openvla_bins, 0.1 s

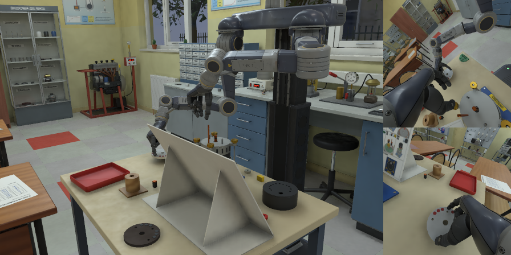R -131 103 1430, 31 95 0, -70 22 -68, 54, tips 15 1 125, 16 93 126, 7 45 63, -10 43 56, -22 41 51. L 43 -48 1207, 3 96 28, 51 22 -83, 33, tips 15 -23 124, 24 -71 125, 6 -71 125, -10 -41 66, -21 -39 60. Base. Camera 1360, -3 -96 -28

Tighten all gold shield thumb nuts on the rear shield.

128 128 128 128 128 128 103 128 128 128 128 128 128 128 128 128 128 128 128 128 128 128 123 133 124 127 105 121 89 128 128 128 128 128 128 128 128 128 128 128 128 128 128 128 128 128 128
